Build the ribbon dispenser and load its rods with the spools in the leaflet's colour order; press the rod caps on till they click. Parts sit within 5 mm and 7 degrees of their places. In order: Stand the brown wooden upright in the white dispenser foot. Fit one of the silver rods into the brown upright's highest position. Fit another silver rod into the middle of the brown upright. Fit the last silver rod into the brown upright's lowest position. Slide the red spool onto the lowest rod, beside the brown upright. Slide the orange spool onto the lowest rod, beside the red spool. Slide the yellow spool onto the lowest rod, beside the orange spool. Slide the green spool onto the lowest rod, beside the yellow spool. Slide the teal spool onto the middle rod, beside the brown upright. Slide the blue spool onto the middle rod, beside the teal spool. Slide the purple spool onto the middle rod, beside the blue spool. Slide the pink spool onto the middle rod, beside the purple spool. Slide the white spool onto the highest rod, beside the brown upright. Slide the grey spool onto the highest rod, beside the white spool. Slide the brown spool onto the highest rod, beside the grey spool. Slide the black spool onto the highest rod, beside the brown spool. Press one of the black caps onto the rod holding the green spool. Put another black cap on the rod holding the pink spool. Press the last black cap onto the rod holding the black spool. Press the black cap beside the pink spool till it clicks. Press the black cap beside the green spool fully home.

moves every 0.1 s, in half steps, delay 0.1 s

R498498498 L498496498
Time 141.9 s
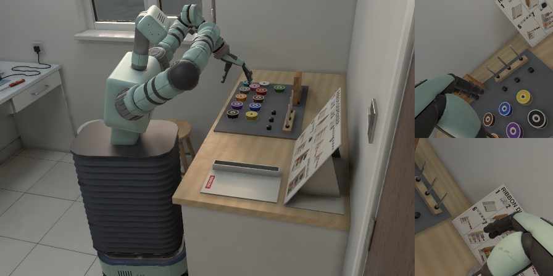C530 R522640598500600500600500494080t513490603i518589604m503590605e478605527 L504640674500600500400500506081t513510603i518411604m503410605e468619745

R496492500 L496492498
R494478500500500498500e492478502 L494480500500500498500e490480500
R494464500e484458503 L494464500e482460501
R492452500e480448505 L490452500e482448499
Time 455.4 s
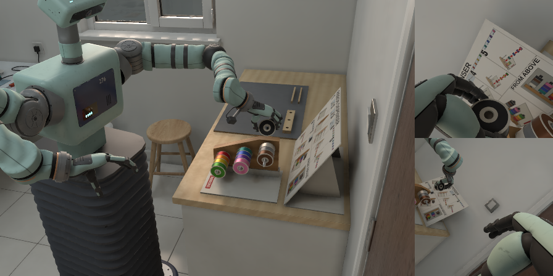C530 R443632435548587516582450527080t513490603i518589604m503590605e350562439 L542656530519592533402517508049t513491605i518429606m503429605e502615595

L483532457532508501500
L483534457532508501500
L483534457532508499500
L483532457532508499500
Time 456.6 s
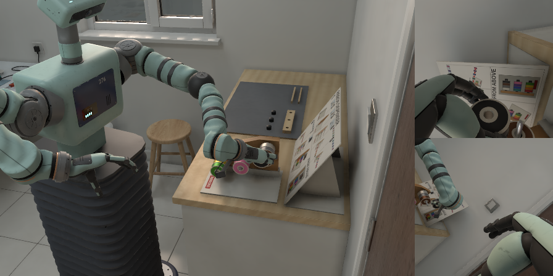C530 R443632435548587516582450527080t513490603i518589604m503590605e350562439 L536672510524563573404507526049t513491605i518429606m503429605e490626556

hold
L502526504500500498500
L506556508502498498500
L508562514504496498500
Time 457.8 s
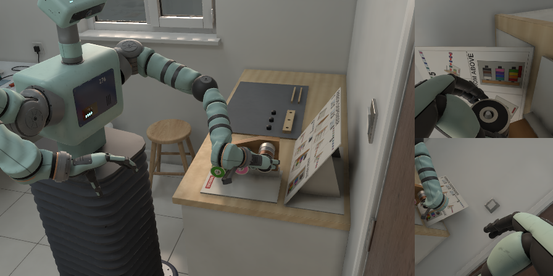C530 R443632435548586516582450527080t513490603i518589604m503590605e350562439 L540686523523562575403507524049t513491605i518429606m503429605e492632564

L500496510
hold
hold
Lt499486498m501505499
hold
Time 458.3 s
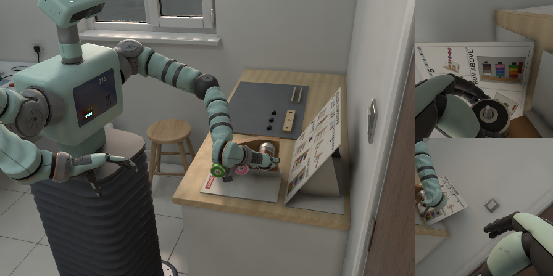C530 R443632435548586516582450527080t513490603i518589604m503590605e350562439 L541686525523562575403507524049t513491605i518429606m503429605e494632566

Lt500493500i499505500m501502500
Lt501500500i500499500m499500500
Lt501501500m499499500
Lt501501500i500498500m499498500
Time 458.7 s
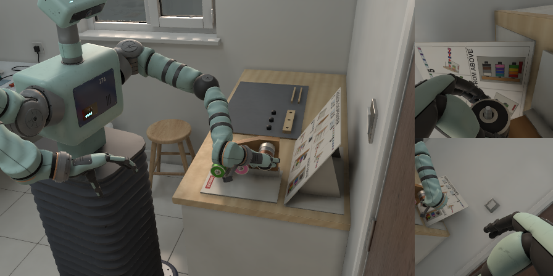C530 R443632435548587516582450527080t513490603i518589604m503590605e350562439 L541686525523562575403507524051t512492605i517429606m504428605e494632566

Lt500502500i500498500m500498500
Lt500503500i500497500m500497500
Lt500507500i500494500m500495500
Lt500506500i500496500
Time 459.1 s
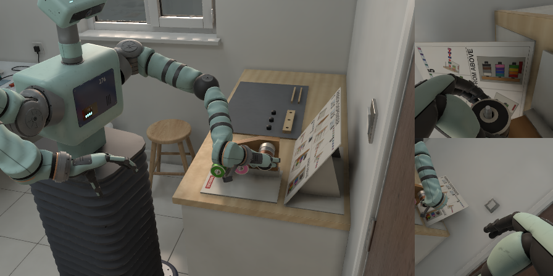C530 R443632435548587516582450527080t513490603i518589604m503590605e350562439 L541686525523562575403507524056t512494604i518426606m503426605e494632566

Lt500504500
hold
L496488492
L489470474
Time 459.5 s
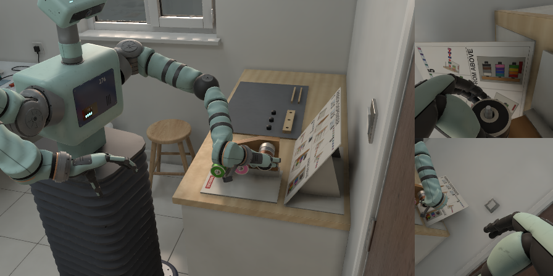C530 R443632435548587516582450527080t513490603i518589604m503590605e350562439 L541686525523562575403507524065t512500605i518422606m503422605e494632566

L487454466
L487442468
L496446502494498500500
L510456552484498497500
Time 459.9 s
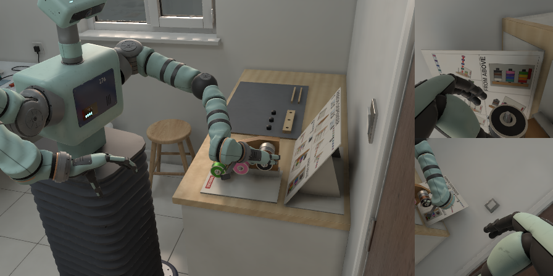C530 R443632435548586516582450527080t513490603i518589604m503590605e350562439 L538677518523562575403507524065t512500605i518422606m503422605e492629561

L521468591480496497500e541474603
L524472605478494497500e534470611
L526474607478494497500
L524476605478494497500
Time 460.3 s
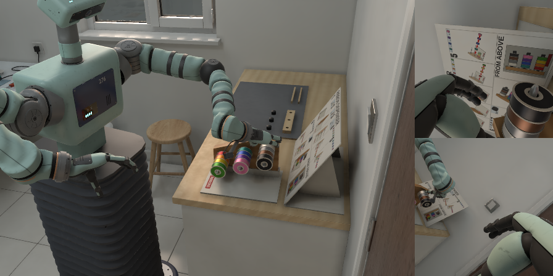C530 R443632435548586516582450527080t513490603i518589604m503590605e350562439 L541671530523570568403511521065t512500605i518422606m503422605e500622581

L525474603478494497500
L524474605478494497500
L524474605478494497500
L524474605478494499500
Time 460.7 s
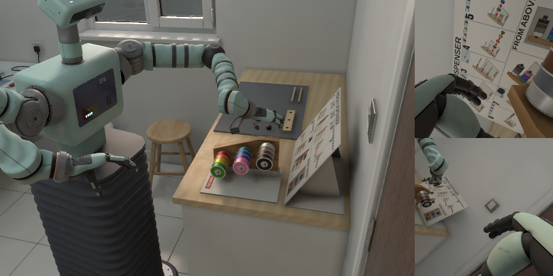C530 R443632435548586516582450527080t513490603i518589604m503590605e350562439 L548665555522581554403518514065t512500605i518422606m503422605e500617607

L524480605478494499500
L524488605478492499500
L523502603478490499500e457472579
L519518599478490501500
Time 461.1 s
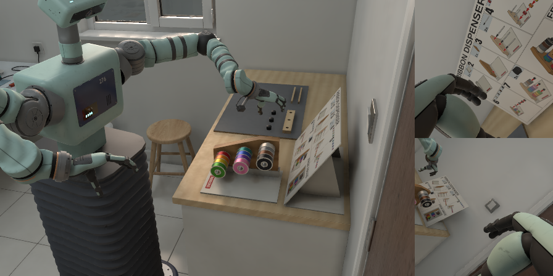C530 R443632435548586516582450527080t513490603i518589604m503590605e350562439 L553662578521589540402520506065t512500605i518422606m503422605e493611630

L515534595480490505500
L511550590480488507500
L509558586480488507500
L509560584480488507500
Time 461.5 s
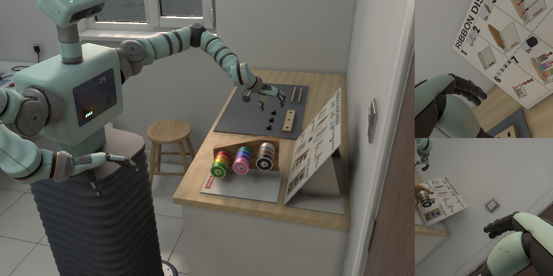C530 R443632435548587516582450527080t513490603i518589604m503590605e350562439 L557670599515595527402517495065t512500605i518422606m503422605e484608643

L509560584480488507500
L507560584480488507500
L507560584480488507500
L507560582480488507500
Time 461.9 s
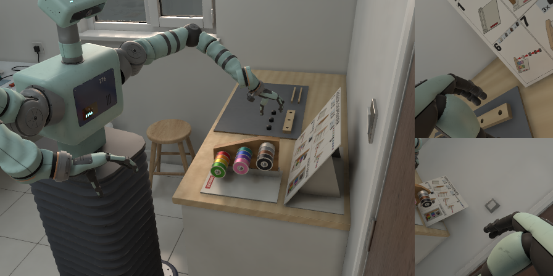C530 R443632435548587516582450527080t513490603i518589604m503590605e350562439 L559684617507599513402509484065t512500605i518422606m503422605e479610648

L507554574482488505500
L506544562486490506500
L503528542492494504500
L499510518
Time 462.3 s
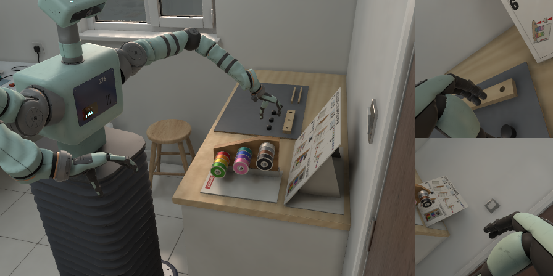C530 R443632435548587516582450527080t513490603i518589604m503590605e350562439 L560696631502600501403502475065t512500605i518422606m503422605e478614649

hold
hold
hold
hold
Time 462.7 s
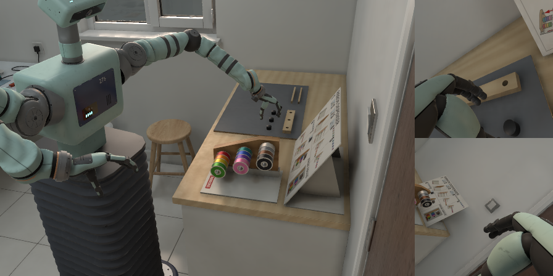C530 R443632435548587516582450527080t513490603i518589604m503590605e350562439 L561699635500600498404500474065t512500605i518422606m503422605e478615649

hold
L498496498
hold
L498496498
L498496500498500500500
L498496500
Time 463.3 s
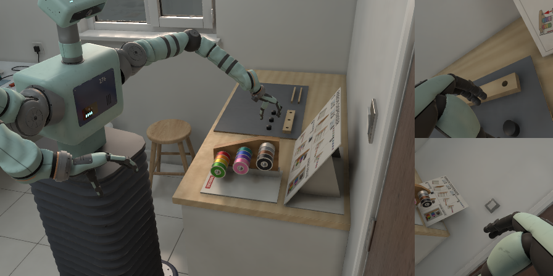C530 R443632435548587516582450527080t513490603i518589604m503590605e350562439 L561699635501600499404500474065t512500605i518422606m503422605e478615649

L498506500t500495500i500504500m500505500
L496522500
L496532500i500504500m500505500
L496534500t500495500i500504500m500505500e510520488
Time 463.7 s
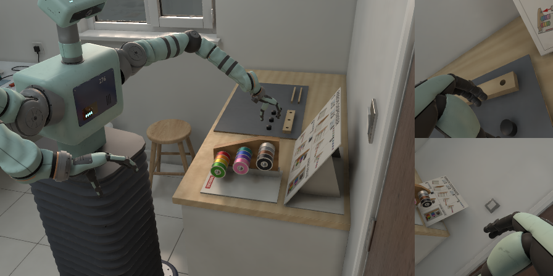C530 R443632435548587516582450527080t513490603i518589604m503590605e350562439 L561700635500600498404500474061t512498605i518424606m503424605e479617649

L496534502500498500500i500504500m500505500
L494532500t500496500i500504500m500505500
L496522500t500496500i500504500m500505500
L498508500t500496500i500504500m500505500
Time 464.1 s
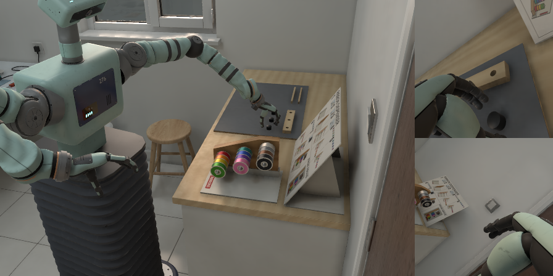C530 R443632435547587516582450527080t513490603i518589604m503590605e350562439 L560710635500600498404499473050t513492605i518429606m503431605e480622647

Lt500496500i500504500m500505500
Lt500496500i500505500m500505500
Lt500496500i500505500m500505500
Lt500496500i500506500m500505500
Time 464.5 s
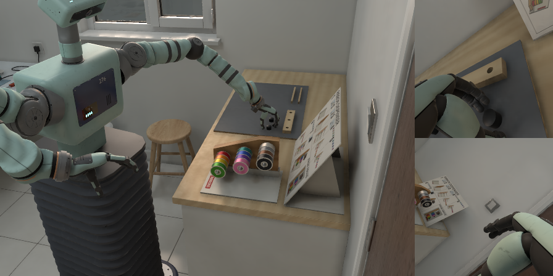C530 R443632435548587516582450527080t513490603i518589604m503590605e350562439 L560711635500600497404499473041t513488605i518434606m503436605e480623646

Lt500496500i500506500m500505500
Lt500496500i500506500m500505500
Lt500495500i500506500m500505500
Lt500495500i500506500m500505500
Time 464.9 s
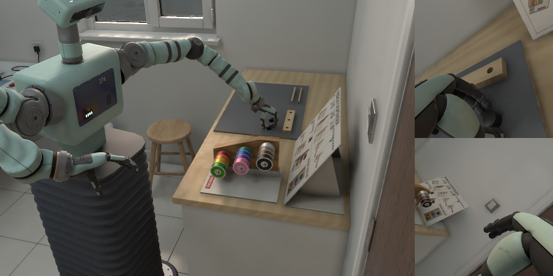C530 R443632435548587516582450527080t513490603i518589604m503590605e350562439 L560711635500600498404500473029t513483605i517441606m503443605e480623646

Lt500495500i500506500m500505500
Lt500495500i500506500m500505500
Lt500495500i500507500m500505500
Lt500498499i500503499m500501499
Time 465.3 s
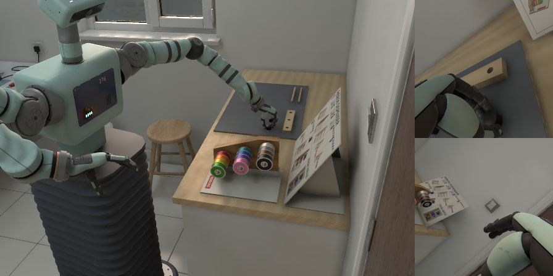C530 R443632435548587516582450527080t513490603i518589604m503590605e350562439 L560711635500600498404500473018t513479605i518448606m503449605e480623646

Lt501490497i500506497m500502498
Lt502482494i499510495m500504497
Lt502478493i499513495m501506498
hold
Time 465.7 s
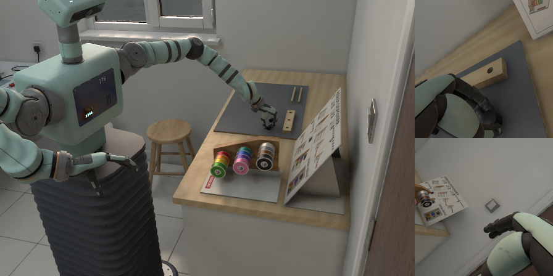C530 R443632435548587516582450527080t513490603i518589604m503590605e350562439 L560711635500600498404500473016t513478604i518450605m503450605e480623646

L496482498t501484495i500512496
L496458494502502500500t501487497i500510497m500505498
L493442478506506502500
L484436453512512506500
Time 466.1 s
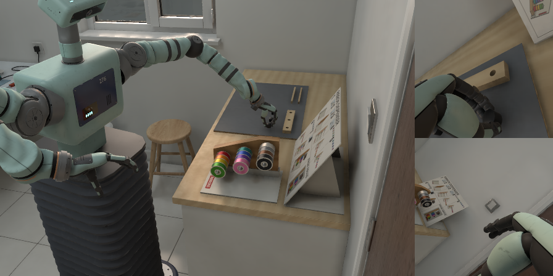C530 R443632435547587516582450527080t513490603i518589604m503590605e350562439 L560707634500600498404500474014t513476604i518450605m504450605e480620647

L478436433518520511500t501484495i499511496
L475440421522524513500t501482494i499512495m500506497
L473440415524524515500t502480493i499513495m500507497
L473440415524524515500
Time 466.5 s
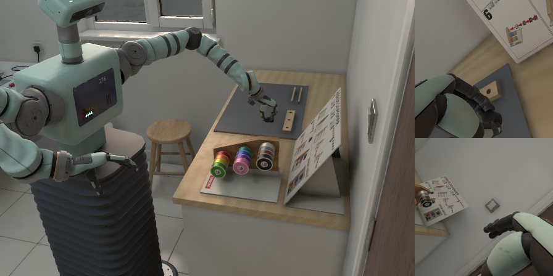C530 R443632435548587516582450527080t513490603i518589604m503590605e350562439 L557695624496600509401497484014t513476604i519450606m503450605e480612647

L473442415524524515500
L475444417524524515500
L475444419524526515500e533486457
L473444417524526515500
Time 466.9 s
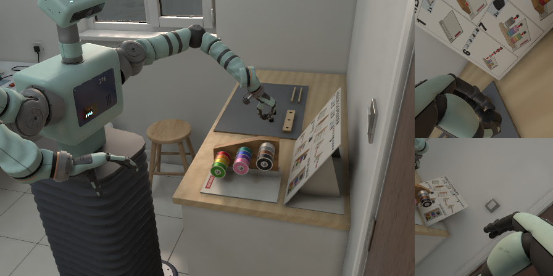C530 R443632435547587516582450527080t513490603i518589604m503590605e350562439 L550682604488595530401487503013t512475604i519450605m503450605e484609642

L473442417524524515500
L473442417524524515500
L473444417524524515500
L473444417524524515500t503482494i497514494m501507497
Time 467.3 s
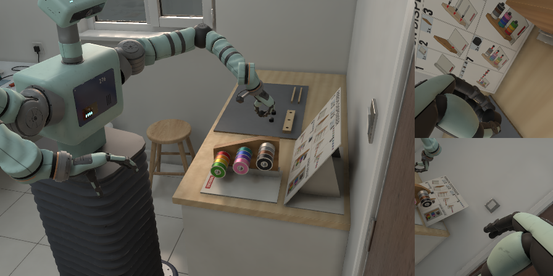C530 R443632435547587516582450527080t513490603i518589604m503590605e350562439 L545669586486586548405475518013t512475604i519450606m503450605e491606632

L473444419524524515500
L473444417524524513500
L469452419526524513500
L463466421526524511500t501487496i500510496m501505498
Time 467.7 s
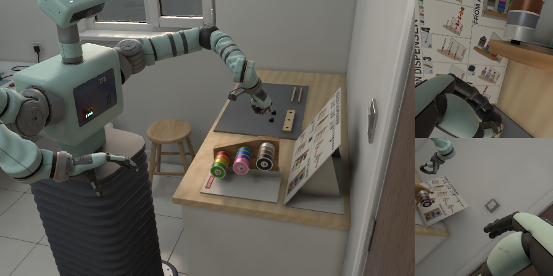C530 R443632435547587516582450527080t513490603i518589604m503590605e350562439 L540657569489575565413461529013t513476604i517450605m503450605e498602616

L456490426528522507500
L448514432530520505500
L444536438530518503500m500504498
L440554446530516499500t501486496m500505498
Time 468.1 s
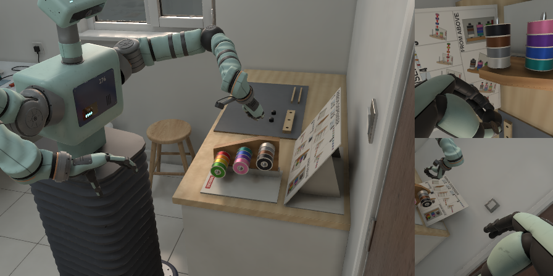C530 R443632435548587516582450527080t513490603i518589604m503590605e350562439 L532654554496561579420450534014t514476604i518450605m504450605e501600596

L438564450530516497500
L438566450530516497500t501484495i499512496
L438568452530516499500t501482494i499513495m501506497
L438568452530518499500t501481494i499514495e465558403
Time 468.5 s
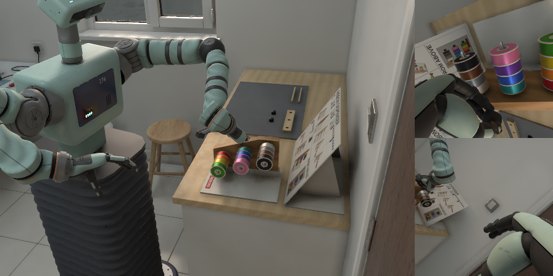C530 R443632435548587516582450527080t513490603i518589604m503590605e350562439 L518668540508537593424442530014t514476604i518450605m503450605e499605573

L436568452530518499500
L436568452530516497500
L441560458526516497500e433554412
L451548466522514499500
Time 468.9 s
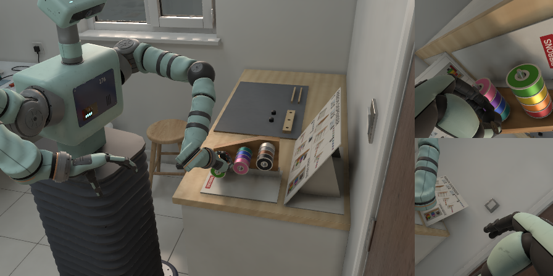C530 R443632435548587516582450527080t513490603i518589604m503590605e350562439 L506681530519516597427436525014t513476604i518450605m504450605e488618551

L469532477514510500500
L486514492
Lt501484495i499511496m500505498
Lt501487496i499509496m500504498
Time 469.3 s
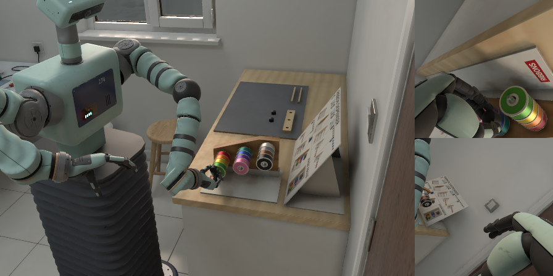C530 R443632434548586516582450527080t513490603i518589604m503590605e350562439 L498690523527501596428434521014t513476604i518450605m504450605e479626541

hold
hold
L498496504
L500498506
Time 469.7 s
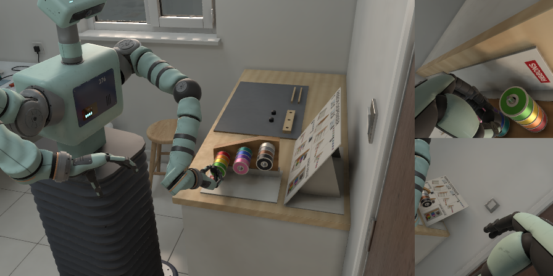C530 R443632435548587516582450527080t513490603i518589604m503590605e350562439 L498690523528502596428434522014t513477604i517450605m503450605e479625541

hold
hold
hold
hold
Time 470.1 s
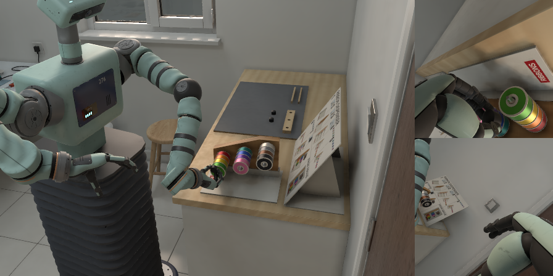C530 R443632435548587516582450527080t513490603i518589604m503590605e350562439 L498690524528502596428434522014t513476604i517450605m503450605e479625542

L500524506504500498500
L504548512508500496500t501485496i500511497m501505498
L505548516508500496500t501484495i500511496m501506498
L505536520506500498500t501482494i499513495
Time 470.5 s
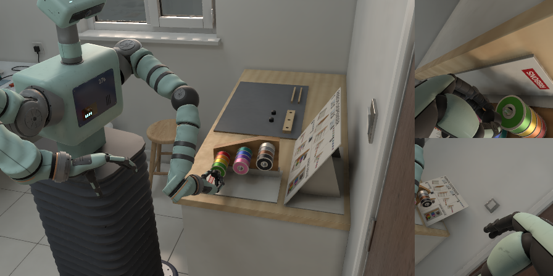C530 R443632435548587516582450527080t513490603i518589604m503590605e350562439 L498697525527497596427434519014t513476604i518450605m504450605e477631541

L505518524t501479493i498514494m500507497
L505502524t501485495i498510496m500506497
L503496522500500500500
L503494522t502485496
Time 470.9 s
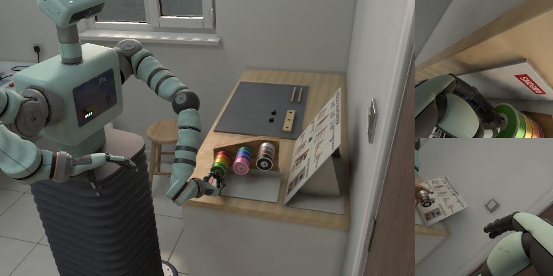C530 R443632435548587516582450527080t513490603i518589604m503590605e350562439 L500701529527495596427434517014t512476604i517450605m503450605e477636543

L503492518
L504490514
L502490514
L501490516t502482494i500511496
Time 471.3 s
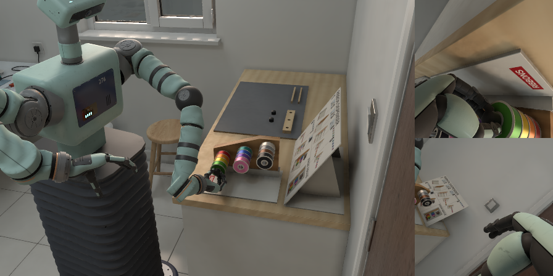C530 R443633434548586516582450527080t513490603i518589604m503590605e350562439 L501700532527495596427434517014t513477604i517451605m503451604e480633545

L503490520t502479493i500512496
L505490522t502477492i500513495m500506498
L505494520
L503496518i499514494m501507497
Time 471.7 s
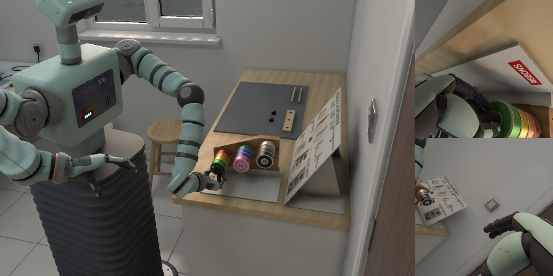C530 R443633434548586516582450527080t513490603i518589604m503590605e350562439 L501698533527495596427434517013t513476604i518451605m503451604e481631546

hold
hold
L502502508
L498504502
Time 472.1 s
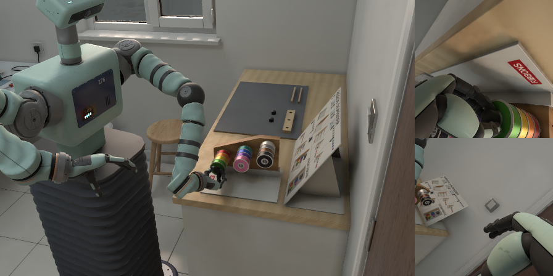C530 R443633434548586516582450527080t513490603i518589604m503590605e350562439 L501698533527495596427434517013t513476604i519452605m504451604e482631546

L496504496
L494504490
hold
L496498498500502500500
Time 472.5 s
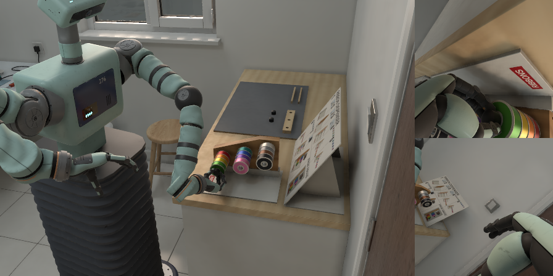C530 R443632435548587516582450527080t513490603i518589604m503590605e350562439 L500700532527495596427434517013t512476604i520452605m504450604e479633545

Lt504478492
hold
hold
hold
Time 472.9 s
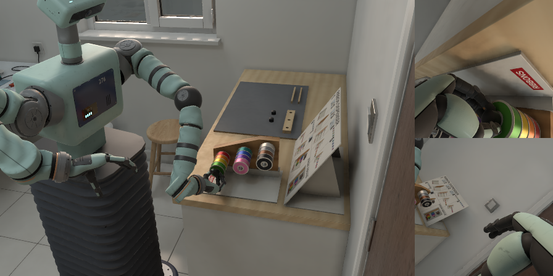C530 R443632435548587516582450527080t513490603i518589604m503590605e350562439 L500700531528495596427434518013t512476604i520452605m504450604e479633544

L500496504i497513495m500507498
L502494508t504484496i497509497m500505499e504504506
L504492514500498500500t504484495e510500510
L503490516t503485495m500505498
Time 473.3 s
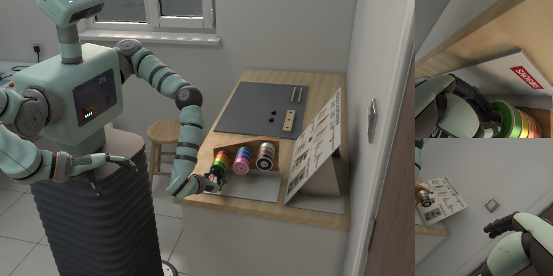C530 R443632435548586516582450527080t513490603i518589604m503590605e350562439 L500699532528495596427434518014t514476604i518450605m504450605e480633545

L503490516t501484495
Lt501482494i499512495
L502496514t501480493i499513495m501506498
Lt501478492i500514494m501506497
